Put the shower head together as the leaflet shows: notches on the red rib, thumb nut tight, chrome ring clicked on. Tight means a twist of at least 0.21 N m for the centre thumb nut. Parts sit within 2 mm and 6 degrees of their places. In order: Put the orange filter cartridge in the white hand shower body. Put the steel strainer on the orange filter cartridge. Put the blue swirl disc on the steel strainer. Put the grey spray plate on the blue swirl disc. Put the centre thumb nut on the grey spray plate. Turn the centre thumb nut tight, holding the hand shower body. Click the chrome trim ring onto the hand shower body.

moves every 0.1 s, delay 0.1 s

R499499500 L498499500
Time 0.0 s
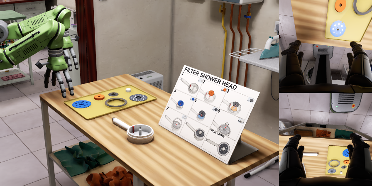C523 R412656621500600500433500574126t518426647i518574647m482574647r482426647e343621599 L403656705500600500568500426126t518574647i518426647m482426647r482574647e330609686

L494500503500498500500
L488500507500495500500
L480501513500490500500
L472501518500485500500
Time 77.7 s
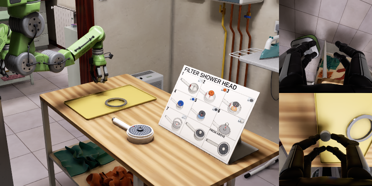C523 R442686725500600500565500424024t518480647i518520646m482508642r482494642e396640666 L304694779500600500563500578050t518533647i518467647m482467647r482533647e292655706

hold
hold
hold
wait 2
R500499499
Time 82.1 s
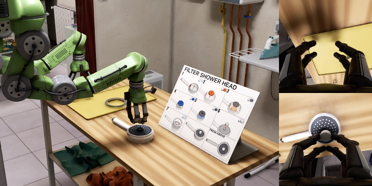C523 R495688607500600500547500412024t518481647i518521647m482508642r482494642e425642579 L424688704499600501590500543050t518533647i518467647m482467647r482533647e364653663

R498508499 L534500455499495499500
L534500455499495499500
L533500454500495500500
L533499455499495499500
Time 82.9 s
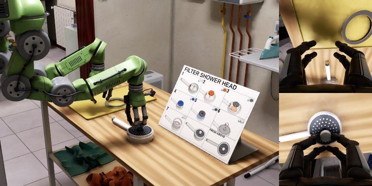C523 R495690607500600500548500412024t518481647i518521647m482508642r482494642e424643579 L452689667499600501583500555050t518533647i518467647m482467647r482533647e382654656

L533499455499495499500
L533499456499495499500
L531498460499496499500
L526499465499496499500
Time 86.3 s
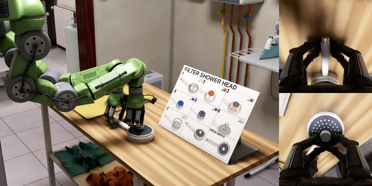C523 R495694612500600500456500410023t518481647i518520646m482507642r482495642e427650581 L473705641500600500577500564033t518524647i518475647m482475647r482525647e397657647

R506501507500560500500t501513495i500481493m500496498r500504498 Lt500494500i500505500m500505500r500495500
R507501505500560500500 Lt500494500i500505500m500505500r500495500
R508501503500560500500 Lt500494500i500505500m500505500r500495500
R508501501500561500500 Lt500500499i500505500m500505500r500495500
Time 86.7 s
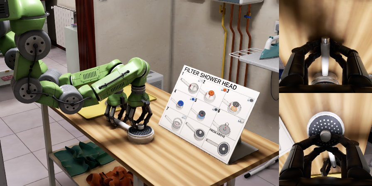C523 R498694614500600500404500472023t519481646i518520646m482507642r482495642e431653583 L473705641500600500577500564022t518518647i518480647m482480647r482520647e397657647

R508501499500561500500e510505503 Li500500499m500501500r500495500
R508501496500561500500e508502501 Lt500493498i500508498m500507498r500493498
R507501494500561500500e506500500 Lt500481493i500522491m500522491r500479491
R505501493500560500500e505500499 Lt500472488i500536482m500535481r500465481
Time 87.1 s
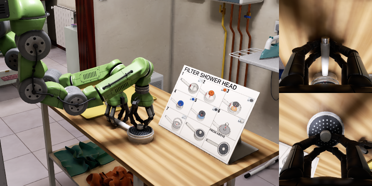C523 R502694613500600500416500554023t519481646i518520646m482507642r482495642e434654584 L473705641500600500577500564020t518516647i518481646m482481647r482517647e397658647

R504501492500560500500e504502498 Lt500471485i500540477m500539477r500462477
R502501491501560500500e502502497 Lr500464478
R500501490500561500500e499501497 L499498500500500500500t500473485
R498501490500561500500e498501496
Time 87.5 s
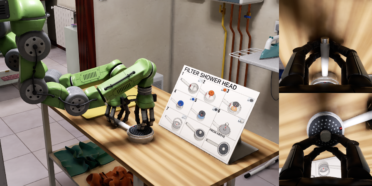C523 R504694610500600500484500599023t519481646i518520646m482507642r482495642e435654583 L473705641500600500577500564017t518515646i518481646m482482646r482516646e397658647

R496502490500561500500t500513495i500480492m500495498r500505498e496502496 Lr500465479
R494502491500560500500e495503496
R492501492500560500500e494502496
R491501494500560500500e493502496
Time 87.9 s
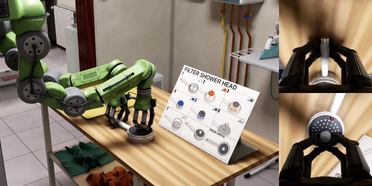C523 R503694606500600500564500577023t518481647i518520646m482507642r482495642e433655581 L473705641500600500577500564017t518515646i518481646m482482646r482516646e397657647

R490502495500560500500t500514495i500479492m500494497r500506497e493502497
R489502497500561500500e492502497
R488501499500559500500e493504498
R490501501500550500500e494505499
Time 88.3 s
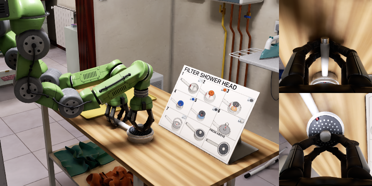C523 R499694605500600500600500505023t518481647i518520646m482507642r482495642e430655580 L473705641500600500577500564017t518515646i518481646m482482646r482516646e397657647

R492502502500538500500
R494501501500522500500
hold
hold
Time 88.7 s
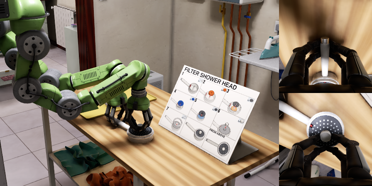C523 R498694605501600501595499469023t518481646i518520646m482507642r482495642e428657580 L473705641500600500577500564017t518515646i518481646m482482646r482516646e397657647

hold
R499499500500500500500
hold
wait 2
Rt500513496i500481493m500495498r500505498
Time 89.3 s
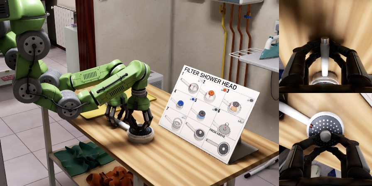C523 R498694605501600501595500469027t518479647i518522647m482508642r482494642e429657580 L473705641500600500577500564017t518515646i518481646m482482646r482516646e397657647

Rt500506498i500491497m500498499r500502499
Rt500499500i500500501m500501500r500499500
Rt500499500i500501500
Rt500498500i500501500m500502500r500498500
Rt500498500i500502499m500502500r500498500 Lt500473485r500465480
Rt500496499i500503499m500504500r500496500
Rt500496500i500505500m500511503r500487503
Rt500498500m500512503r500486503
Ri500501500m500511503r500487503
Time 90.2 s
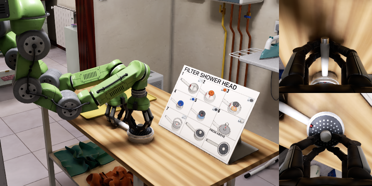C523 R498694605501600501595500469034t518475646i518526646m482515644r482487644e429657580 L473705641500600500577500564017t518515646i518481646m482482646r482516646e397657647

Ri500499500m500507502r500492502
R500500500499491500500i500498500
R501501499499478501500r500497501
R504501500500462501500m500502500
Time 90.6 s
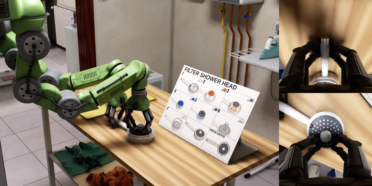C523 R498694605500600500597500478034t518475647i518526646m482524646r482476646e429656580 L473705641500600500577500564017t519515646i518481646m482482646r482516646e397657647

R507499500500450500500m500501500
R508499502500442499500
R507499503500441499500
R506499505500440500500
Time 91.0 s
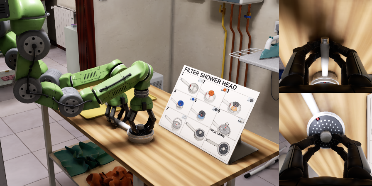C523 R501695605500600500588500547034t518475647i518525646m482525646r482475646e431653581 L473705641500600500577500564017t519515646i518481646m482482646r482516646e397657647

R505498507500440500500e506486503 Le502500500
R504499509500440500500e505487503
R502499509500440500500e503488503 Lt500472485i500540477r500466481e500499500
R500498509500441500500e502489503 Le500500500
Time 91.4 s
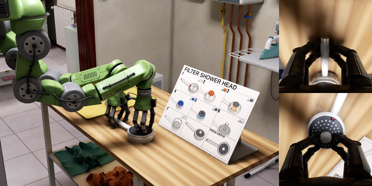C523 R504695608500600500524500597034t518475647i518525646m482525646r482475646e433647582 L473705641500600500577500564017t519515646i518481646m482482646r482516646e397657647

R497499509501440500500e500490503 Le501502500
R496499509501441500500e498491502 Le501502500
R494499509500441500500
R492498508500440499500
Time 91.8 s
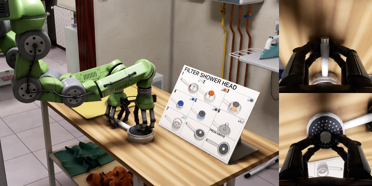C523 R503695612500600500443500582034t518475647i518525646m482525646r482475646e432643583 L473705641500600500577500564017t519515646i518481646m482482646r482516646e397658647

R491499506500440499500
R490499504500440500500
R489499502500440500500e494498499
R489499499500440500500e493502498
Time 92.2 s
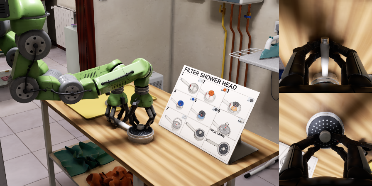C523 R500695614500600500401500512034t518475647i518525646m482525646r482475646e429641582 L473705641500600500577500564017t519515646i518481646m482482646r482516646e397658647

R490499498500440500500e493504497
R491499496500440500500e494503497
R491499495500440500500e494504497
R493499493500441500500e495504497 Le501497500
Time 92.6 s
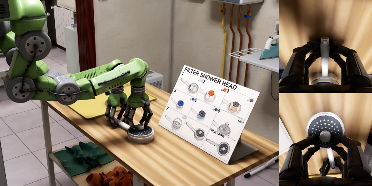C523 R496695613500600500426500433034t518475647i518525646m482525646r482475646e426643581 L473705641500600500577500564017t519515646i518481646m482482646r482516646e397658647

R494499492500440500500e496504497
R496499491500440500500e497502497
R497500490500440500500e498502497
R499499492500448500500e500502498
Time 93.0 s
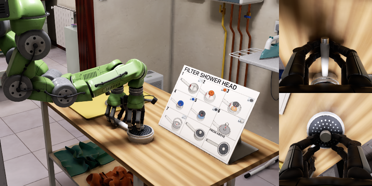C523 R495695610500600500500500400034t518475647i518525646m482525646r482475646e424644579 L473705641500600500577500563017t519515646i518481646m482482646r482516646e397658647

R501498494500458500500e502501499
R501499496499474500500
hold
R498499500500498500500
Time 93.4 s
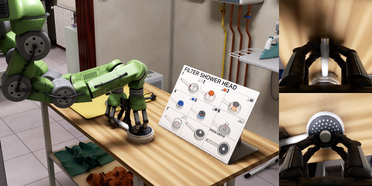C523 R495695607500600500549500413034t518475647i518525646m482525646r482475646e424644579 L473705641500600500577500564017t519515646i518481646m482482646r482516646e397658647

hold
Rt500501500i500499500r500501500
Rt500505500i500495500m500496500r500505500
hold
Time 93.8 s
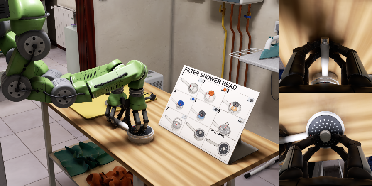C523 R495694607500600500550500413033t518476647i518525646m482525646r482475646e424644579 L473705641500600500577500564017t519515646i518481646m482482646r482516646e397658647

Rt500505500 Lt500472484i500540476m500538478r500467482
Rt501500500i500501500m500496500r500505500
Rm500496500
hold
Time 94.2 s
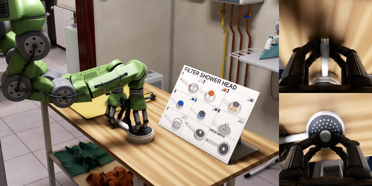C523 R495694607500600500549500413028t518479647i518523647m482520646r482481646e424644579 L473705641500600500577500564017t519515646i518481646m482482646r482516646e397658647

Rt500504499i500495499m500498499r500502499
Rt499508497i500489497m500494497r500507497
Rt499510497i500486496m500491497r500510496
Rt500509497i500488496r500508497
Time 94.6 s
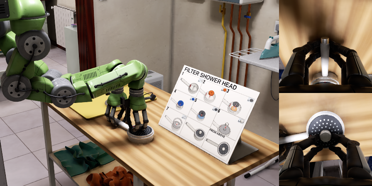C523 R495694607500600500549500413025t518480646i518521646m482514644r482488644e424644579 L473705641500600500577500564017t519515646i518481646m482482646r482516646e397658647

Rt500509497i500488496
hold
Ri500487496
Rt500510497r500501500
R498499502500509500500m500499500
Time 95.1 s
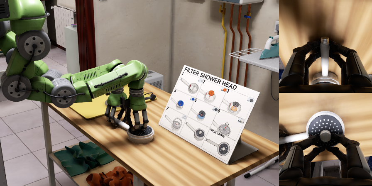C523 R495694607500600500549500413025t518480646i518521646m482509643r482492643e424644579 L473705641500600500577500564017t519515646i518481646m482482646r482516646e397658647

R498499504500522500500r500502500
R498499506500537499500
R498499508500550499500
R499499508500557500500
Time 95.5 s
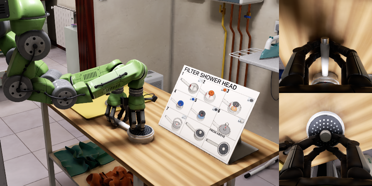C523 R495694609500600500505500400025t518480647i518521646m482509643r482493643e425646580 L473705641500600500577500564017t519515646i518481646m482482646r482516646e397658647

R501499509500560500500
R503499508500560500500
R504499507500560500500
R506499505500560500500
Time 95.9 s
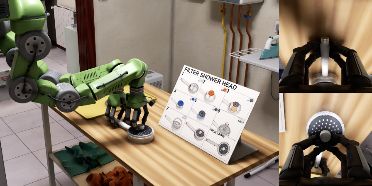C523 R496694613500600500428500430025t518480647i518521646m482509643r482494643e428651582 L473705641500600500577500564017t519515646i518481646m482482646r482516646e397658647

R507499504500560500500i499487495m500499499
R508499502500560500500i499487495 L498499501
R508499500500560500500i499487495
R508499498499559500500i499486496
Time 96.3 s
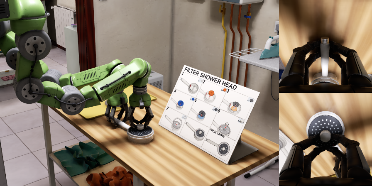C523 R500695614500600501400500508025t518481647i518521646m482508643r482494643e432654583 L473705641500600500577500563017t519515646i518481646m482482646r482516646e397658647

R507499496499559500500i498486496e509503502 Lr500467483
R506499495500560500500i498486496e506500500
R505499493500560500500i498486495e505499499
R503499492500560500500i498486496e503499499
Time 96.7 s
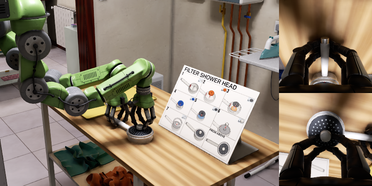C523 R503695612500600500440500580025t518481647i518521646m482508643r482494643e435655584 L473705641500600500577500563017t518515646i518481646m482482646r482516646e397658647

R502499492500559500500i498486496e502500498
R500499492500560500500i498486496e500501497
R498499492500560500500i498486496e498501497
R495499492499559500500i498486495e496500497
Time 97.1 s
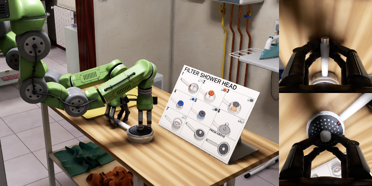C523 R504695608500600500519500598025t518480647i518521646m482508643r482494643e435655582 L473705641500600500577500563017t519515646i518481646m482482646r482516646e397658647

R494499492499560500500i498486495e496501497
R492500493500560500500i497486495e495501496
R491499495500560500500i497486495e493500496
R490499497500559500500i497487496e492498497 Le501498500
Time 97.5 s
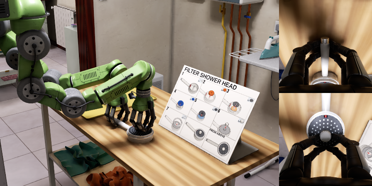C523 R501695605500600500586500551025t518480647i518521646m482508643r482494643e432655581 L473705641500600500577500563017t519515646i518481646m482482646r482516646e397658647

R489499498500559500500i497486496e493502498
R490500500500552500500i497486496e495505499
R492499501500542500500i497486495
R495499501500526500500i497486495
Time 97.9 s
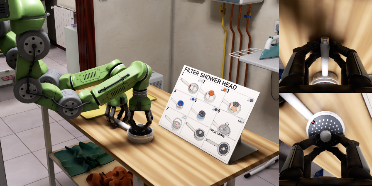C523 R498695605500600500598500481025t518481647i518521647m482508643r482494643e429657580 L473705641500600500577500564017t519515646i518481646m482482646r482516646e397658647

R497499501500511500500i497486495
Rt501507498i497489497m500502501r500498501 Lt500471483
Rt501504498i496493498m500506502r500494502
Rt501504499i497494498
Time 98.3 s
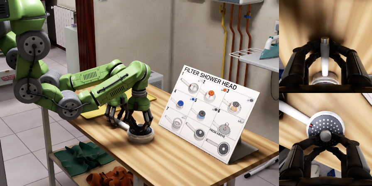C523 R498695605500600500596500471025t519480647i518521647m482510643r482492644e429657580 L473705641500600500577500564017t519515646i518481646m482482646r482516646e397658647

Rt500502499i499497499m500501500r500499500
Rt499500500i500499500m500496499r500504499
Rt499499500i500501500m500497499r500503499
Rt500498500i500501500m500499499r500501499
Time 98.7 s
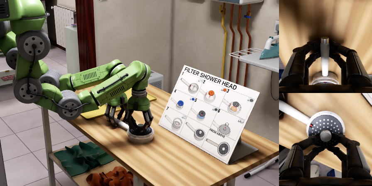C523 R498695605500600500596500471029t518479647i518523647m482510643r482492643e429657580 L473705641500600500577500564017t519515646i518481646m482482646r482516646e397658647

Rt500498500i500502500m500502500r500498500
Rt500496500i500503500m500504500r500496500
Rt500497500i500504500m500510502r500488502
Ri500503500m500511503r500487503
Ri500500499m500510503r500488503
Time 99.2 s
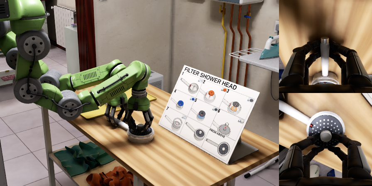C523 R498695605500600500596500471036t518475647i518527647m482518645r482483645e429657580 L473705641500600500577500564017t519515646i518481646m482482646r482516646e397658647

Ri500498500m500507502
R500499499500491500500r500496501 Lm501538479r501468484
R502499499500478500500r500498500
R505499500500462500500
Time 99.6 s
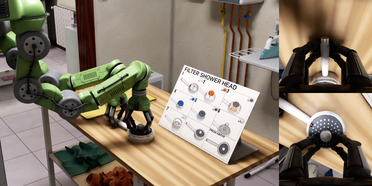C523 R498695605499600500599501484034t518475647i518525647m482524647r482476647e429656580 L473705641500600500577500564017t519515646i518481646m482482646r482516646e397658647

R507499501500450499500
R508499502500443499500
R507499503500440500500
R506499505500440500500
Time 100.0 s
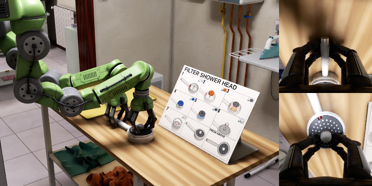C523 R502695606499600500582500557034t518475647i518525647m482524647r482475647e432653581 L473705641500600500577500564017t519515646i518481646m482482646r482516646e397658647

R505499507500440499500
R503498509500441499500e503487503 Le502499500
R501498510500441500500e503487503
R499499509500441500500e502488503 Le501499500
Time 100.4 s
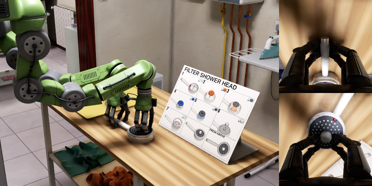C523 R504695609500600500512500599034t518475647i518525647m482524647r482475647e433648582 L473705641500600500577500563017t519515646i518481646m482482646r482516646e397658647

R498499509500440500500e500490503
R496499509500440500500e498490502 Le501499500
R494498508501441500500
R492499506501441500500
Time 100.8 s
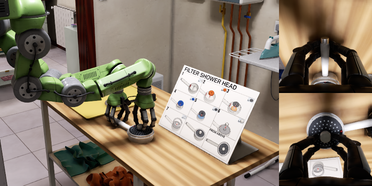C523 R503695612499600500434500575034t518475647i518525647m482524647r482475647e432644583 L473705641500600500577500563017t519515646i518481646m482482646r482516646e397658647

R491498505500441499500
R490499504500440499500
R489499502500440500500
R489499500500441500500e494501498
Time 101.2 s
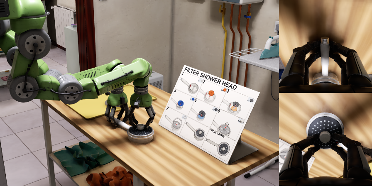C523 R499695614500600500400500500034t518475647i518525647m482524647r482475647e429641582 L473705641500600500577500564017t519515646i518481646m482482646r482516646e397658647

R490499498500441500500e494506498
R490499496500440500500e494505497
R492498494500440500500e494503497
R493499493500440500500e495504497
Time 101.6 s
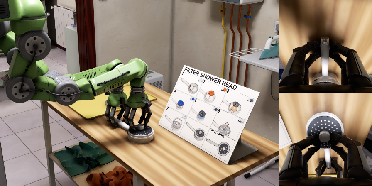C523 R496694612500600500433500425034t518475647i518525647m482524647r482475647e426643581 L473705641500600500577500564017t519515646i518481646m482482646r482516646e397659647

R494500492500441500500e496504497
R496499491500441500500e497502497
R498499490500440500500e498501497
R500499492500447500500e500499498
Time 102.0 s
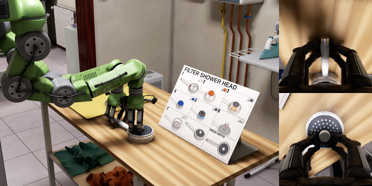C523 R495694609500600500511500401034t518475647i518525647m482524647r482475647e424644579 L473705641500600500577500564017t519515646i518481646m482482646r482516646e397659647

R500499494500459500500e501501499
R500500497500474500500e502502500
R499500499
R499499500
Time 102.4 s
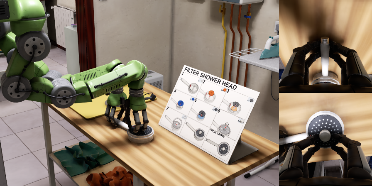C523 R495695607500600500550501413034t518475647i518525647m482524647r482475647e424644579 L473705641500600500577500564017t519515646i518481646m482482646r482516646e397659647

hold
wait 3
R498499501
hold
hold
